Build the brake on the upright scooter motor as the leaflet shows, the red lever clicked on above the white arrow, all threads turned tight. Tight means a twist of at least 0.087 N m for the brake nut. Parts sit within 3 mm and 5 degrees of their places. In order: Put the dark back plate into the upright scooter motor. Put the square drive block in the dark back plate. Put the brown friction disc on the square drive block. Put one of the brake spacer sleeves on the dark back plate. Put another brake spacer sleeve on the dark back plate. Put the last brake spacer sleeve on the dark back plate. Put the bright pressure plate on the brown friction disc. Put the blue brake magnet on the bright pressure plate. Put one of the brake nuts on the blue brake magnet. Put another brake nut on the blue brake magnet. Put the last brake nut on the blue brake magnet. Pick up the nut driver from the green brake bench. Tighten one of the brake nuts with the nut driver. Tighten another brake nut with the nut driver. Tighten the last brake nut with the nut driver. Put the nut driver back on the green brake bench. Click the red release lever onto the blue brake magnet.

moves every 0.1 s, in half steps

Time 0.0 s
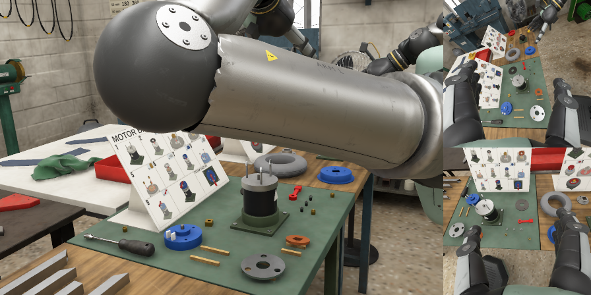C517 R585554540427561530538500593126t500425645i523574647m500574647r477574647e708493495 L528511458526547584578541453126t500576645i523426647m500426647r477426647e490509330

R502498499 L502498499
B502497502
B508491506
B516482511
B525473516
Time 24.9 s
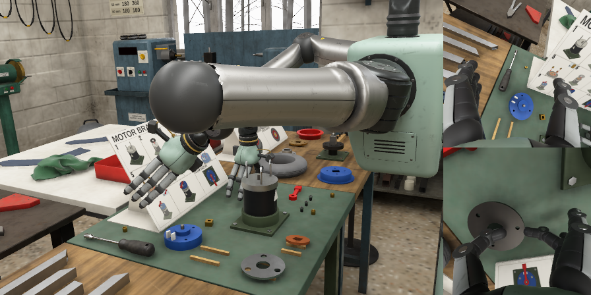C517 R516628564500600500440500420027t500474631i523588640m500518631r477585641e570522602 L455586479429562534525477594126t500576645i523426647m500426647r477426647e490524385

R502420496502496499500i500495503m500481490e505454493
R502404493503496497500i500494503m500480489r500497502e507440489
R501394489504496499500t500516490r500497502e507416478
R501396483503494497500t500517490i500496502m500479488e506420474
R502396477503494497500i500496502r500497501e506418466
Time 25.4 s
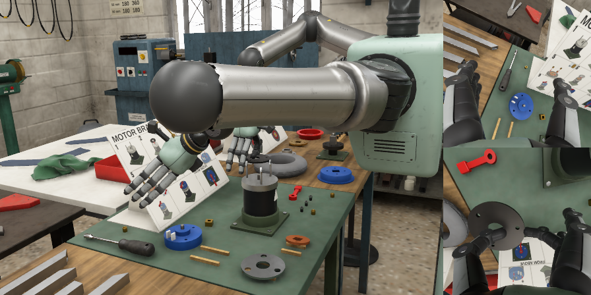C517 R517603562501600502443502418027t500474631i523582643m500518631r477581644e573505599 L455586479429562534525477594126t500576645i523426647m500426647r477426647e490524385

R501398470503496497500e506418461
R501404457502496499500e503418451
R502412446502496499500e499428446
R501422431503494497500e489442444
R503440416503494497500e481448435
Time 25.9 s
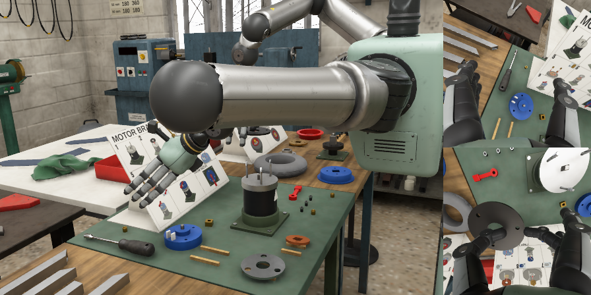C517 R517579549502600504447505415027t500474631i523579645m500518630r477578644e574484586 L455586479429562533525477594126t500576645i523426647m500426647r477426647e490524385

R502464407503496497500t500517489i500499500r500499501e473456428
R501486399502496499500e463476432
R501510402502496499500e452498441
R502526404502494499500e445510442
R503540416502494499500e445520444
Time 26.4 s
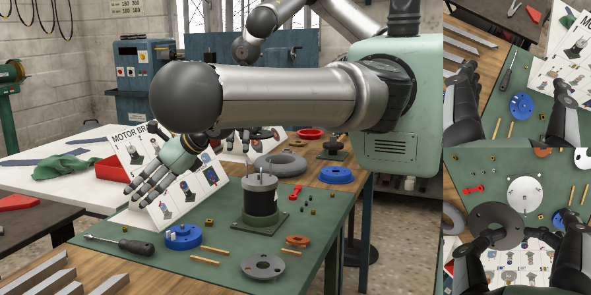C517 R517577522503600507451508413027t500474631i523578645m500518631r477578645e564479569 L455586479429562534525477594126t500576645i523426647m500426647r477426647e490524385

R503546426502496499500e449524449
R503540448502496499500
R504528471
R504512489
hold
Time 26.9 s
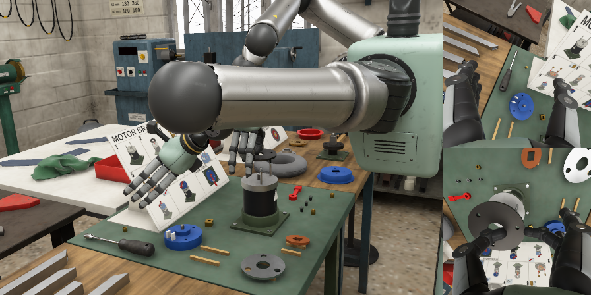C517 R517587510504600508454509412027t500474631i523578645m500518631r477578645e555484560 L455586479429562534525477594126t500576645i523426647m500426647r477426647e490524385

Rm500479489
hold
R503500500
R504506499499500498500
R506514500
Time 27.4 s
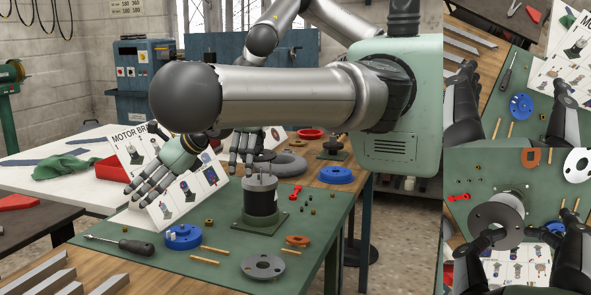C517 R517588509504600508454509412027t500474631i523578645m500518631r477578645e555485560 L455586479429562534525477594126t500576645i523426647m500426647r477426647e490524385

R506516500497500500500
R504514499
R504508499
R503506500
hold
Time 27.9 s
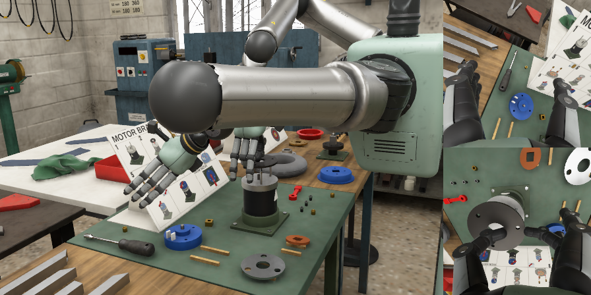C517 R517591509505600506454507412027t500474631i523578645m500518631r477578645e553487561 L455586479429562534525477594126t500576645i523426647m500426647r477426647e490524385

hold
R504498502
hold
R503500500t500512494m500486494
Rt500503499m500496499
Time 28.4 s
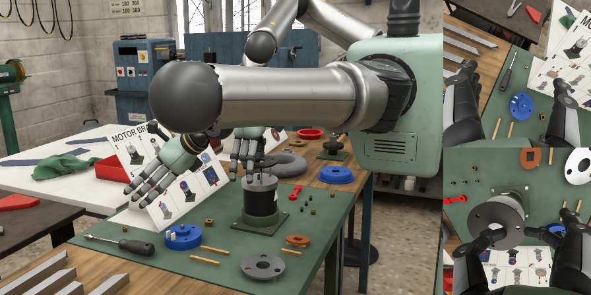C517 R517592509505600506454507412027t500474631i523578645m500518631r477578645e553487561 L455586479429562534525477594126t500576645i523426647m500426647r477426647e490524385

Rt500499500m500500501
Rm500501500
Rt500499500m500502500
Rt500498500m500502500
Rt500496500i500502499m500505500r500502499
Rt500494499i500511495m500508500r500511494
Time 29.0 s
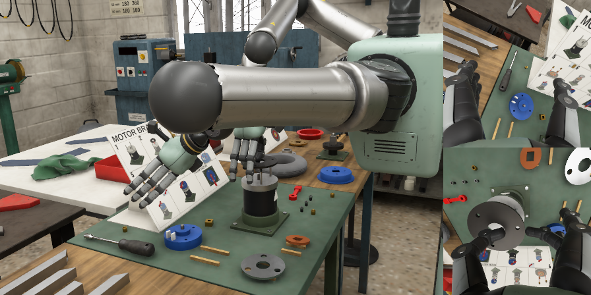C517 R517592509505600506454508412033t500471631i523579644m500522631r477579645e553488561 L455586479429562534525477594126t500576645i523426647m500426647r477426647e490524385

Rt500494500i500514492m500510500r500514492
Rt500497499i500516490r500514492
R504494502t500500499i500513491m500504499r500512492
R504478502i500511492r500511492
R503464500r500508494
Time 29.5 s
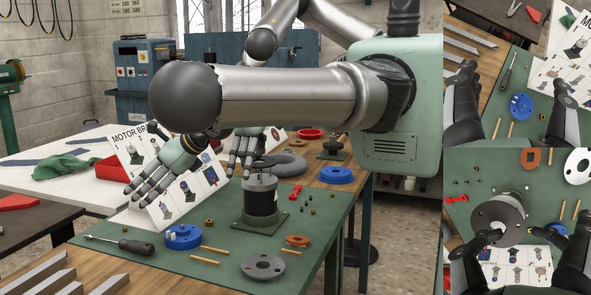C517 R517589509505600506454508412045t500468629i523600631m500530630r477599632e554487561 L455586479429562534525477594126t500576645i523426647m500426647r477426647e490524385

R503462500r500505496
R503470500
R503482500i500501499
hold
hold
hold
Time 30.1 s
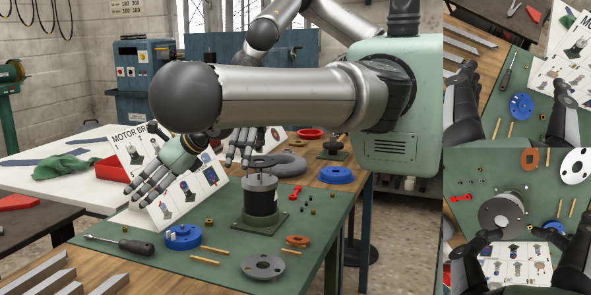C517 R517584509505600506454508412044t500468629i523602629m500530630r477602630e556484561 L455586479429562534525477594126t500576645i523426647m500426647r477426647e490524385

Rt500500501m500500501
Rt500493508i500495505m500507508r500495504
Rt500480515i500485511m500522515r500488509
Rt500467516i500477515m500532515r500478514
Rt500464508i500477513m500533508r500477513
Rr500484508
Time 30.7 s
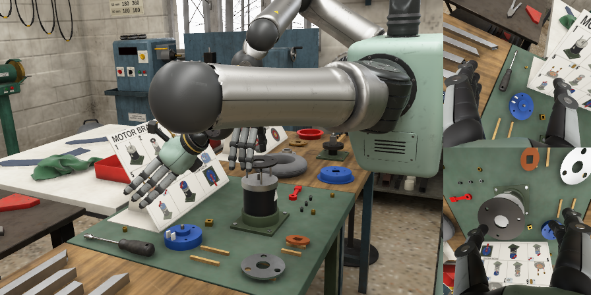C517 R517584509505600506454508412118t500432647i523579645m500568648r477579645e556484561 L455586479429562534525477594126t500576645i523426647m500426647r477426647e490524385

Rt500487498m500510499
hold
hold
R506494508497486500500t500502500i500497500m500498500r500497500e508492504
R510492515496472501500t500505500i500495500m500495500r500494500
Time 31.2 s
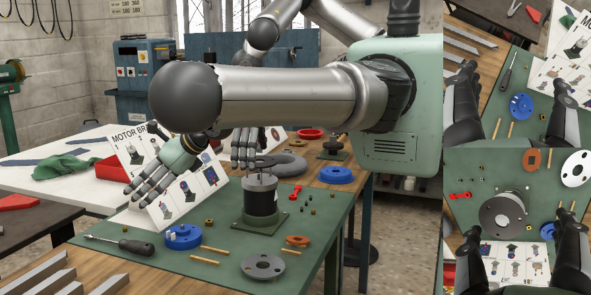C517 R518584510505600506458507410126t500425645i523573647m500573647r477574647e557483561 L455586479429562534525477594126t500576645i523426647m500426647r477426647e490524385

R515490521494458502500
R518492527493446501500t500504500i500496500m500497500r500496500
R517496530494444502500t500505502i500497501m500498501r500497501
R516504525494448502500t500499500i500500499m500499500r500499500e525492529
R513508515494458502500t500501500i500499500r500499500
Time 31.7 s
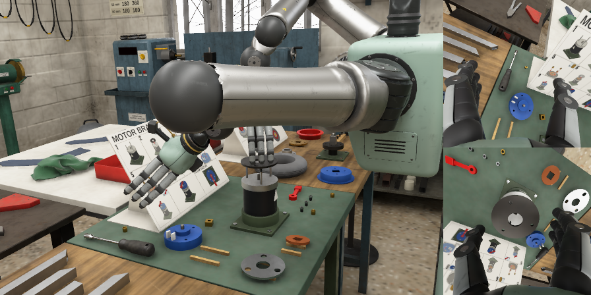C517 R521583517501600501507501400119t500431646i523568647m500567647r477567647e564480570 L455586479429562534525477594126t500576645i523426647m500426647r477426647e490524385

R505510506497472503500t500507502i500496501m500496501r500496501
R504508502498484501500t500500499i500501500m500501500r500501500
R503502500t500504500i500497500m500498500r500498500
Rt500497498i500501499m500502499r500502499
Rm500501499
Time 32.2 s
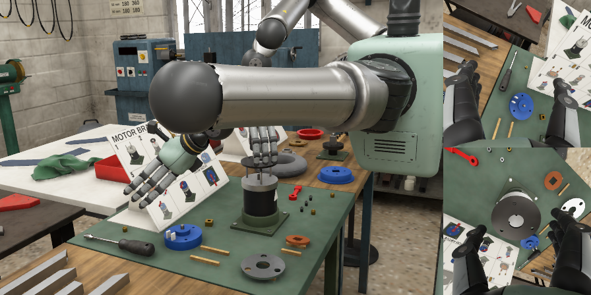C517 R521585517500600500517500401115t500433646i523566647m500566647r477566647e565480571 L455586479429562534524477594126t500576645i523426647m500426647r477426647e490524385

hold
hold
R504512502i500501500
R504524502
R503528503
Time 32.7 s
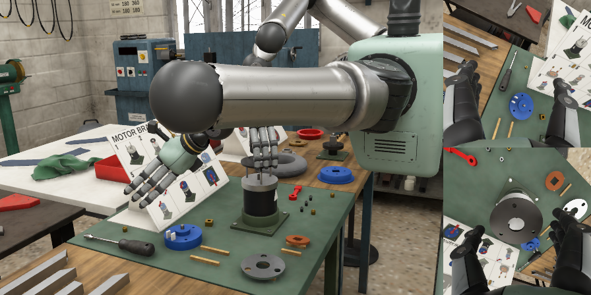C517 R522587517500600500517500401118t500431645i523567647m500567647r477567647e564482572 L455586479429562534525477594126t500576645i523426647m500426647r477426647e490524385

R503522503
R504512502
hold
hold
hold
Rt500502500i500498500m500498500r500498500
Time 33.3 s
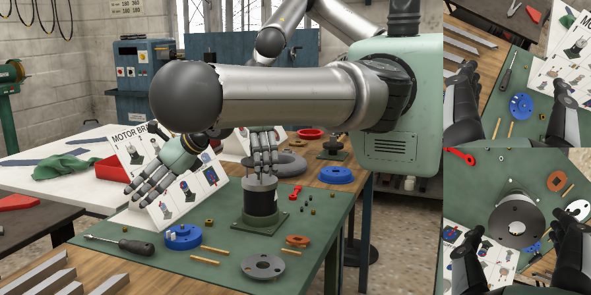C517 R522590517500600500517500401115t500433645i523566647m500566647r477566647e562484572 L455586479429562534525477594126t500576645i523426647m500426647r477426647e490524385

Rt500506500i500495500m500495500r500495500
Rt500505500i500495500m500495500r500495500
Rt500504500i500495500m500495500r500495500
Ri500495500m500495500r500495500
Rt500502500i500495500m500495500r500495500
Rt500502500i500495500m500495500r500495500
Rt500503500i500495500m500495500r500495500
Rt500504500i500495500m500495500r500495500
Rt500504500i500495500m500501500r500495500
Rt500499500i500495500m500501500r500495500
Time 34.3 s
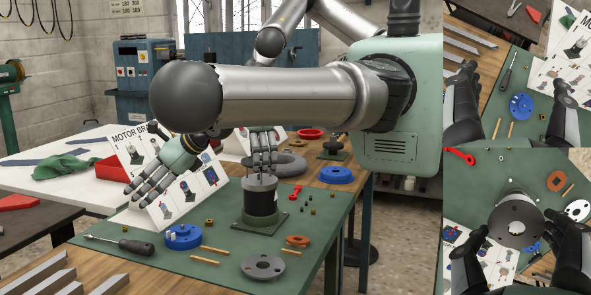C517 R522590517500600500517500401097t500441645i523553647m500556646r477552646e562484572 L455586479429562534525477594126t500576645i523426647m500426647r477426647e490524385

Ri500495500r500495500
Ri500495500r500499500
Ri500495500
Rt500505500i500499500m500499500r500498500
Rt500510500i500498500m500496500r500496500
Rt500514501i500495501m500494501r500494501
Rt500514501i500493500m500494501r500493500
R502498499500498500500t500514501i500491500m500493501r500491500
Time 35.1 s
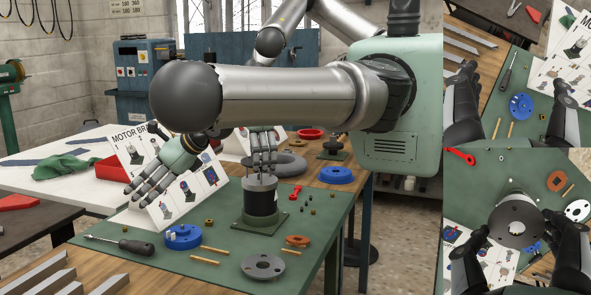C517 R522590518500600500517500401095t500442645i523549647m500555647r477550647e562484572 L455586479429562534525477594126t500576645i523426647m500426647r477426647e490524385

R502494499500492500500
R503492500500482500500
R504492502500466500500e506488492
R506494500500456500500e506486492
R503496500500460503500
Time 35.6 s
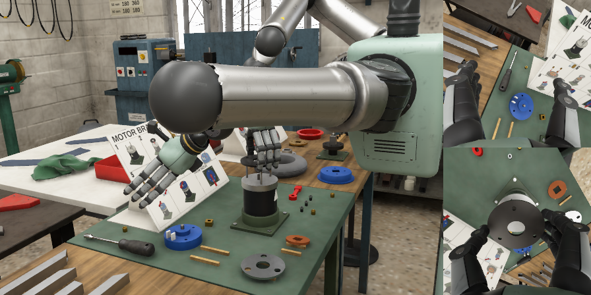C517 R522589517500600500539500408095t500442645i523548647m500555647r477550646e563481571 L455586479429562534525477594126t500576645i523426647m500426647r477426647e490524385

R503498500498468501500
R504498502500482500500
hold
hold
hold
R503504500
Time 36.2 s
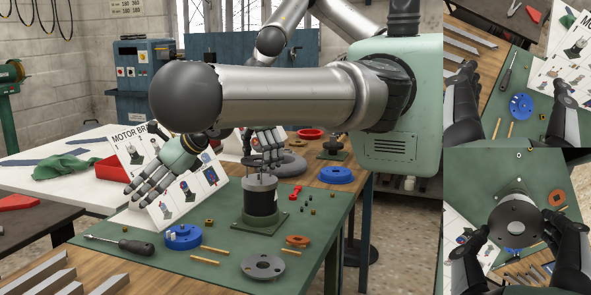C517 R522590517500600500553500415095t500442645i523548647m500555647r477550646e564481570 L455586479429562534525477594126t500576645i523426647m500426647r477426647e490524385

R504510502
R504518502
R504524499
R503528500
R503532500
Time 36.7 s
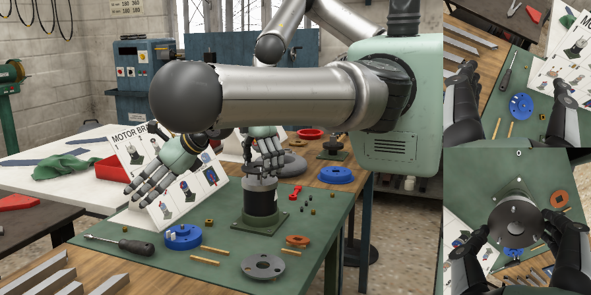C517 R522596517500600500553500415095t500442645i523548647m500555647r477549646e560485570 L455586479429562534525477594126t500576645i523426647m500426647r477426647e490524385

R503534500e483518496
R503532500e485516495
R504518502
hold
hold
